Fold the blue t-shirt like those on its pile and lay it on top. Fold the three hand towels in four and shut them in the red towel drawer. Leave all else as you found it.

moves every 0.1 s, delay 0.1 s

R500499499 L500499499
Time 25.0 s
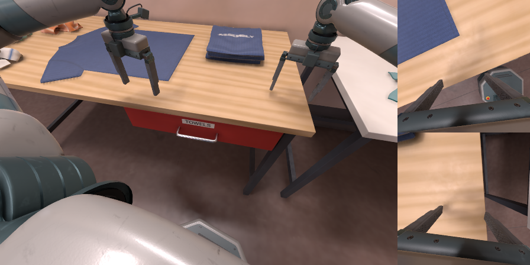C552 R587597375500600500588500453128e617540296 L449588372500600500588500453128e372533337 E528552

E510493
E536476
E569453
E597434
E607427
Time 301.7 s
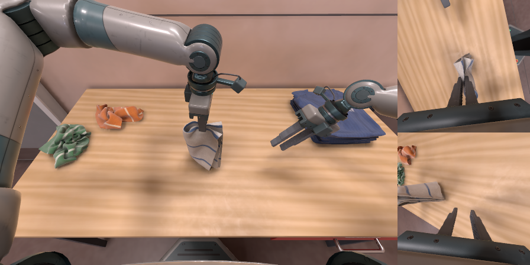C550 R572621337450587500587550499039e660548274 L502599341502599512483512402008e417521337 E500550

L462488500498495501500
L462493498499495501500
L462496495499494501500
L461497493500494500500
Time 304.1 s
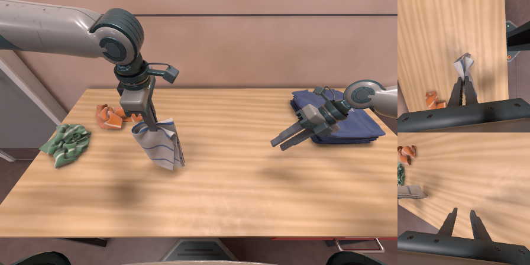C550 R573621337450587500587550499039e661548274 L465593335499599510500510401008e382519320 E500550

B500499479
B500499470
R500499499 B500499462
B500499454
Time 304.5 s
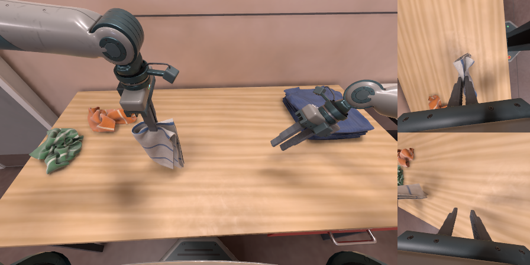C550 R573621337450587500587550499039e661548274 L465594335500599510500510401008e382519320 E500550

L500499498 B500498448
B501498441
B501498435
L500499499500501500500 B500498429
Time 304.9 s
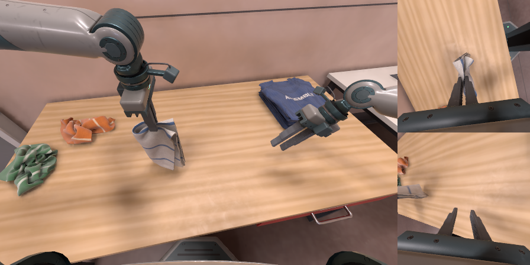C550 R573621337450587500587550499039e661548274 L466593335499599510501510401008e382519320 E500550

B500497424
B500497420
B500498417
B500498414
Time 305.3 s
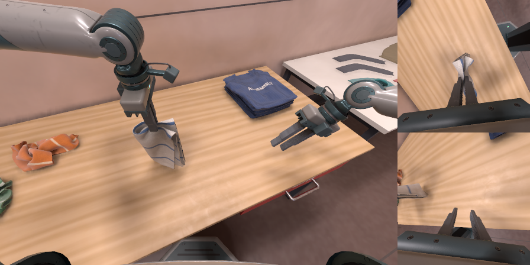C550 R573621337450587500587550499039e661548274 L466593335500599510500510401008e382519320 E500550

B501497413
B501497412
B500497412
B500498412
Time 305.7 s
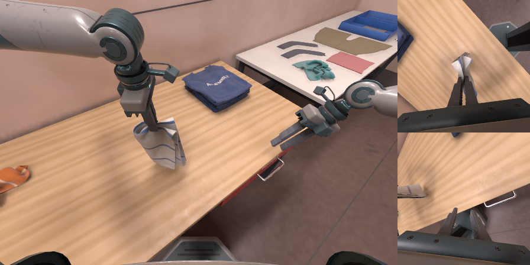C550 R573621337450587500587550499039e661548274 L466593335499599510500510401008e382519320 E500550

B500497415
B500497417
B500497420
B500498424
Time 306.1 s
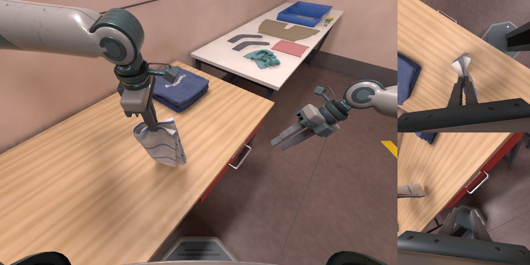C550 R573621337450587500587550499039e661548274 L466593335499599510500510401008e382519320 E500550

B500498429
B500498435
B500499441
B501499448
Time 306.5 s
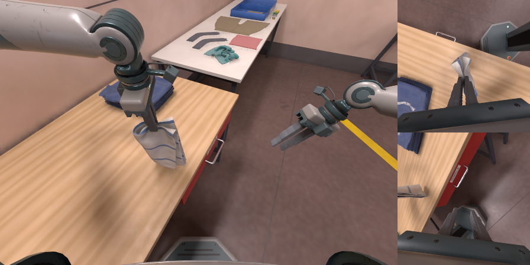C550 R572621337450587500587550499039e661548274 L465593335499599510500510401008e381519320 E500550

B501499455
B500498463
B500499470
B500499478
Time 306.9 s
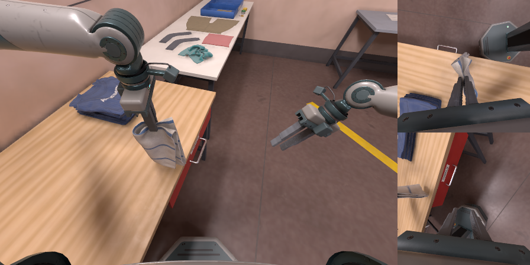C550 R572621337450587500587550499039e661548274 L465594335499599510500510401008e382519320 E500550

B500500487
hold
hold
hold
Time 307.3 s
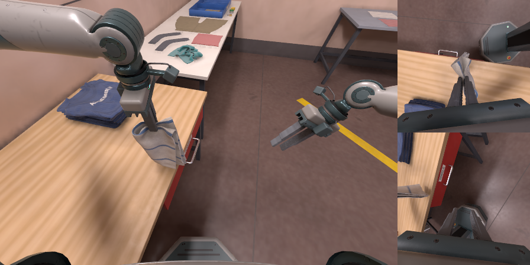C550 R572621337450587500587550499039e660548274 L465593335499599510500510401008e381519321 E500550

hold
hold
hold
hold
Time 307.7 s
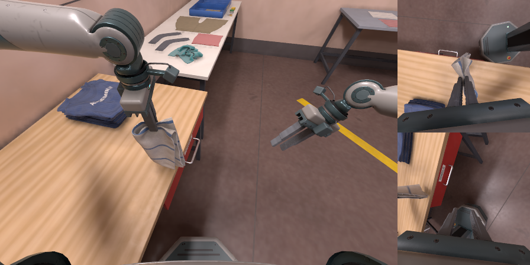C550 R573621337450587500587550499039e661548274 L466593335499599510500510401008e382519320 E500550

hold
hold
hold
hold
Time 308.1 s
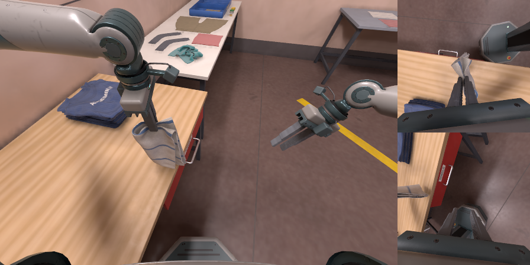C550 R573621337450587500587550499039e661548274 L466593335499599510500510401008e382519320 E500550

hold
hold
hold
hold
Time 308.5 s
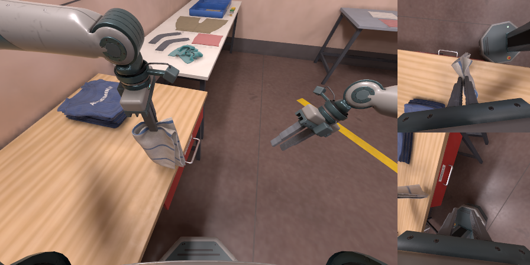C550 R573621337450587500587550499039e661548274 L466593335499599510500510401008e382519320 E500550

hold
hold
R493501502e497505508
R487503505500501500500e495505513
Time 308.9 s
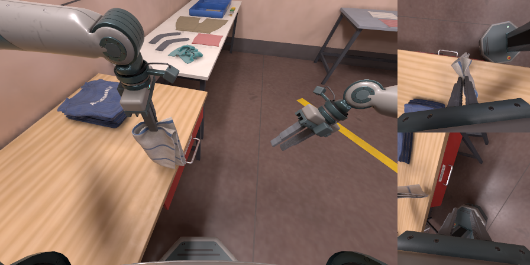C550 R573621337450587500587550499039e661548274 L466593335499599510500510401008e382519320 E500550

R478507510500502500500e490504524
R471510514500503500500
R465513517500504499500
R462517518501504499497
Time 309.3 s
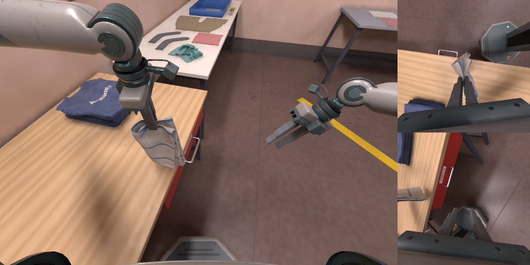C550 R567622340450587500587550498039e658547279 L465592335499599510500510401008e381518320 E500550

R460518519501505499500
R459520519501505500500
R459520519501505500500
R460521518501505500500e473506540
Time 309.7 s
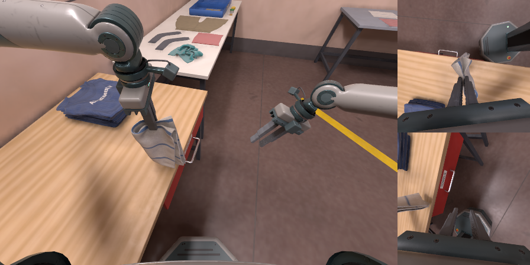C550 R555628346451587503587549494036e652548292 L466592335499599510500510401008e382518320 E500550

R461522518501505500500e471505539
R462522518500505500500e470507538 Le500502501
R462523517500505500500
R462524517500504500497
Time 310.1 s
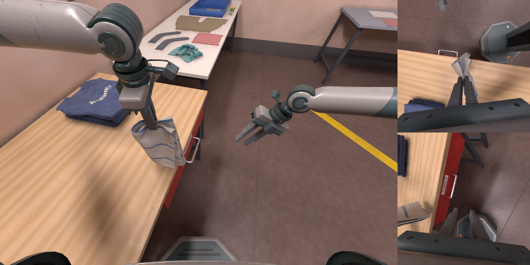C550 R543635353451587506587549489036e643550304 L466592335499599510500510401008e382518320 E500550

R463525516501504500500
R464526516501505500500
R464526515501505500500
R465527515501505499500
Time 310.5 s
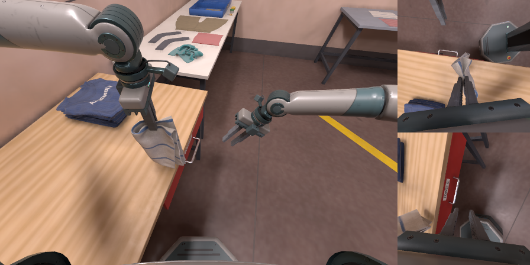C550 R531643358452587508586549485033e633555315 L466592335499599510500510401008e382519320 E500550

R465527514501504499500e464515527
R466529514
R467530514501503499500
R467531513500503500500
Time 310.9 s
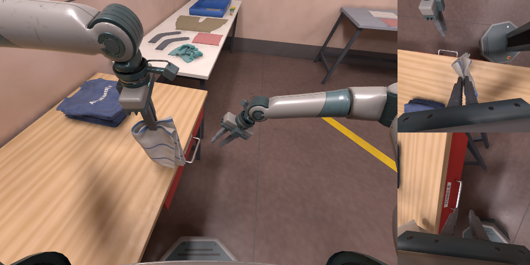C550 R520652363453588510586548481033e622560323 L466592335499599510500510401008e382519320 E500550

R468533513500503500500
R469533512500503500500
R471533511501503499500
R474530510
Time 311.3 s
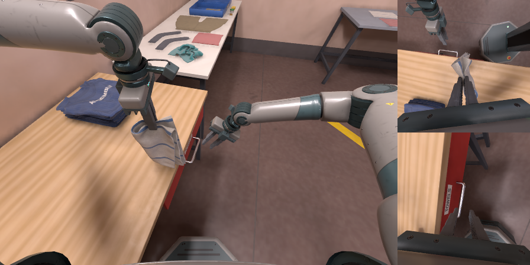C550 R509663368454588511585548479033e611568329 L466592335500599510500510401008e382518320 E500550

R479525508501502499500e472517509
R484519506
R491512503
hold
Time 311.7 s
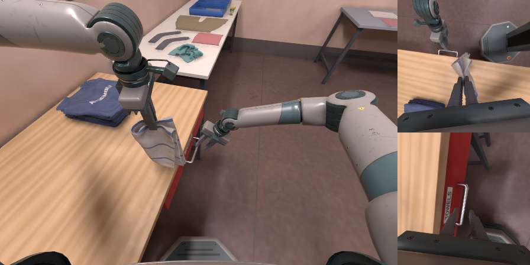C550 R502672371455588512585547477033e602574332 L466592335500599510500510401008e382518320 E500550

hold
R500499499
hold
L500499499
hold
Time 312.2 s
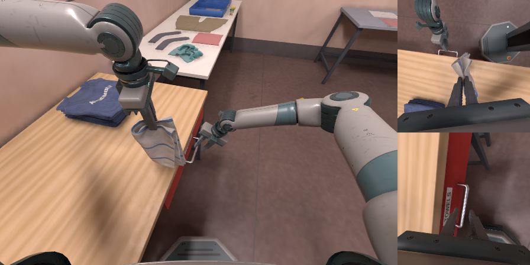C550 R501674371455588513585547477033e600575332 L466592335500599510500510401008e382519320 E500550

hold
R501499499
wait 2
R499502500
R497506500500500500497
R495510501
R493513501
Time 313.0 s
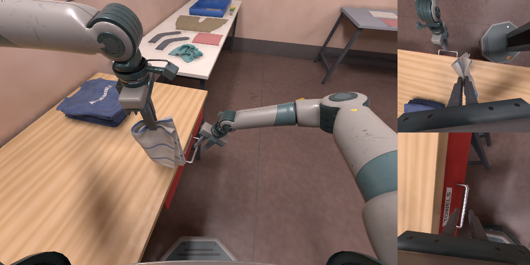C550 R500675371455588512585547477030e600576332 L466592335500599510500510401008e382519320 E500550

R492515501
R492515500
R492515501
R493514501500501501497
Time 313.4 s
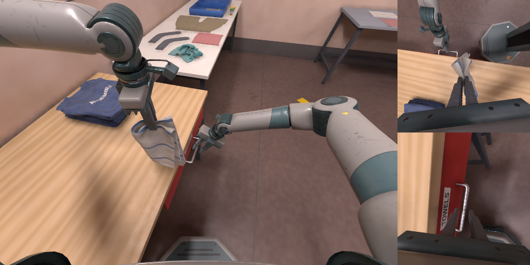C550 R498680372455588512585547477030e597579333 L466592335500599510500510401008e382519320 E500550

R493514501
R494512501
R496507501
hold
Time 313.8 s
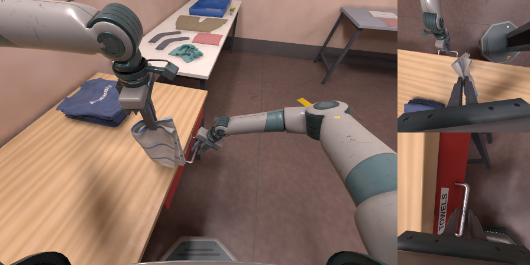C550 R496685373454588512585547476027e594583332 L466592335500599510500510401008e382519320 E500550

hold
R500500499500500500473
Re496498502
hold
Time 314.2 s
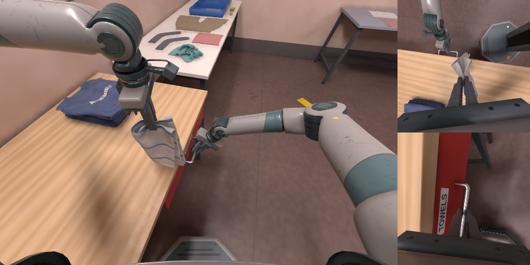C550 R495685373454588512585547476014e593584332 L466592335500599510500510401008e382519320 E500550

R500500499500500500500
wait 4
R502500498
R506500497
R511500496
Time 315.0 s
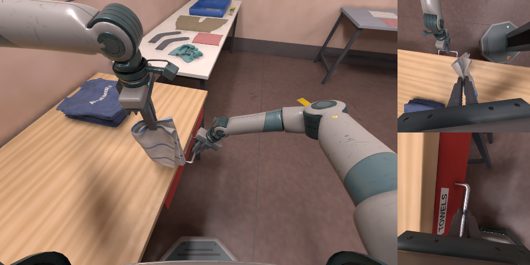C550 R495685373454588512585547477014e593583333 L466592335500599510500510401008e382519320 E500550

R518500494
R523500492
R528500491
R530500490
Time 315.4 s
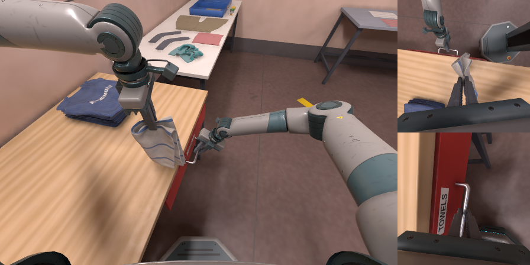C550 R499685372454588513585548477014e597583331 L466592335500599510500510401008e382519320 E500550

R533500490
R533500489
R534499489
R534499489
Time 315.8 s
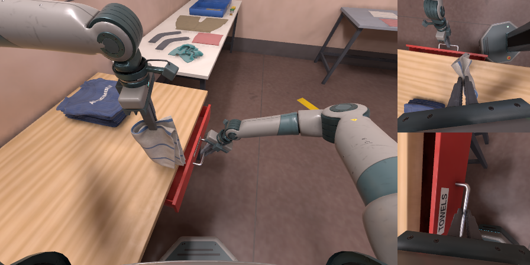C550 R508685369454588513585548477014e605582328 L466592335500599510500510401008e382519320 E500550

R534499489
R533499490
R533499490
R533499490
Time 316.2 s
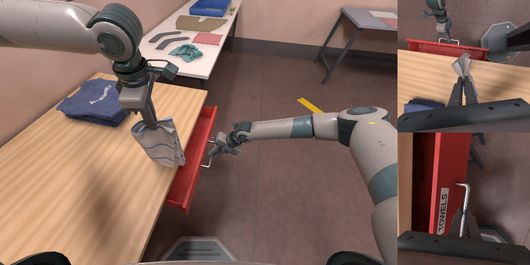C550 R518685366454588513585548477014e614581324 L466592335500599510500510401008e382519320 E500550

R534499490
R534499490
R533499490
R533499490
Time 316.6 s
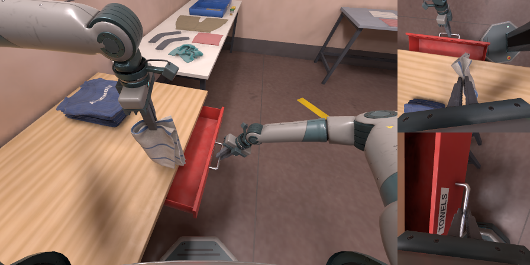C550 R529685363454588513585548477014e622580319 L466592335500599510500510401008e382519320 E500550

R532499490
R530499491
R527499492
R523499493
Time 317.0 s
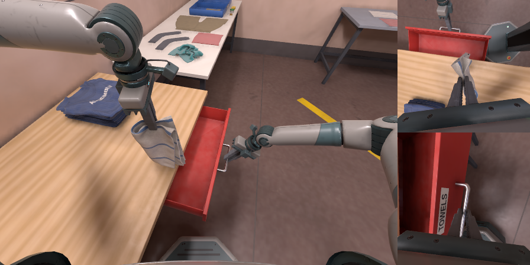C550 R538685361454588512585548477014e629579313 L466592335500599510500510401008e382519320 E500550

R519499494
R513499496
R508499497
hold
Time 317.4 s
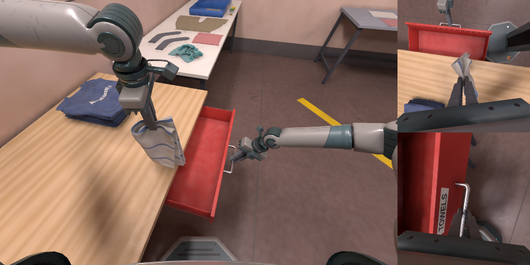C550 R545685359454588512585548477014e633578310 L466592335500599510500510401008e382519320 E500550

hold
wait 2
R503499498
R506499498
R508499497
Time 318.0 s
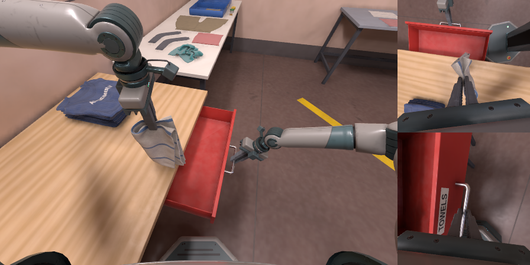C550 R546685359454588512585548477014e634578309 L466592335500599510500510401008e382519320 E500550

R509499497
R508499497
R508499497
R508499497
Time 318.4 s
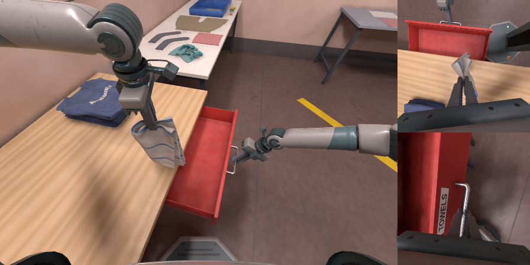C550 R548685358454588512585548477014e635577308 L466592335500599510500510401008e382519320 E500550

R508499497
R508499497
R508499497
R509499497
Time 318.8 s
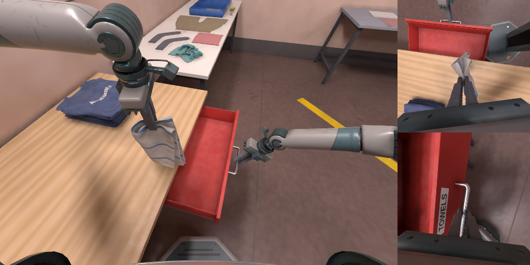C550 R550685357454588512585548477014e637577306 L466592335500599510500510401008e382519320 E500550

R509499497
R509499497
R508499497
R508499497
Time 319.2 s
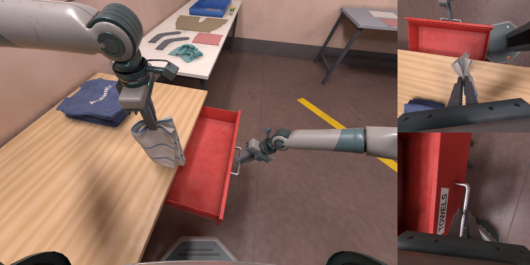C550 R553685357454588512585548477014e638577305 L466592335500599510500510401008e382519320 E500550

R508499497
R509499497
R509499497
R509499497
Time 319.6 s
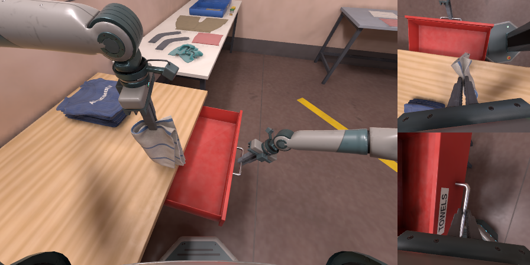C550 R555685356454588512585548477014e640576303 L466592335500599510500510401008e382519320 E500550

R508499497e502496499
R508499497
R509499497
R509499497
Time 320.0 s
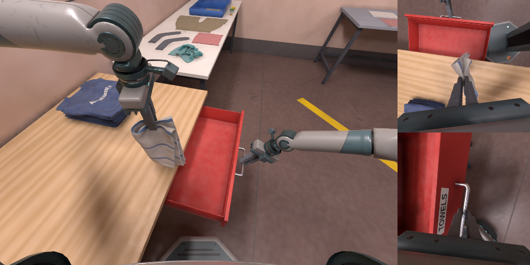C550 R557685355454588512585548477014e641576302 L466592335500599510500510401008e382519320 E500550

R509499497
R509499497
R508499497
R508499497
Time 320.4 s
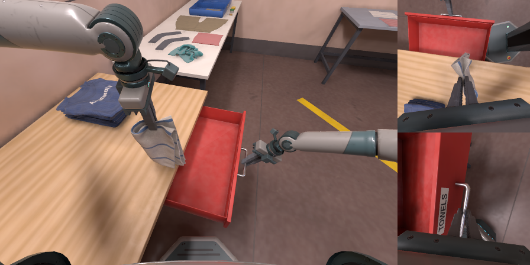C550 R560685355454588512585548477014e642575301 L466592335500599510500510401008e382519320 E500550

R508499497
R508499497
R509499497
R509499497
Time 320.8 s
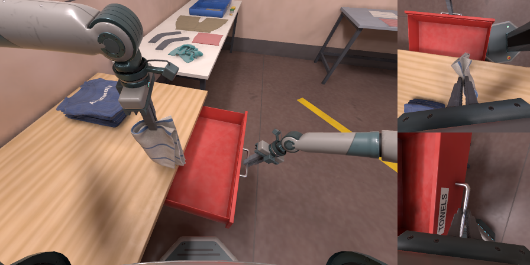C550 R562685354454588512585548477014e643575299 L466592335500599510500510401008e382519320 E500550

R509499497
R508499497
R508499497
R508499497
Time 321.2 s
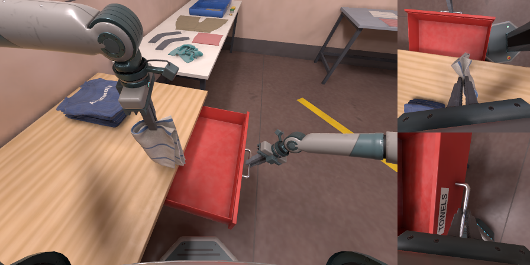C550 R565685353454588512585548477014e645575298 L466592335500599510500510401008e382519320 E500550

R508499497
R509499497
R509498497
R509498497
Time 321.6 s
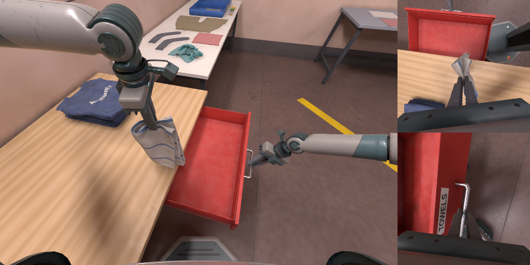C550 R567685353454588512585548477014e646574296 L466592335500599510500510401008e382519320 E500550

R508498497
R508498497
R508498497
R509498497
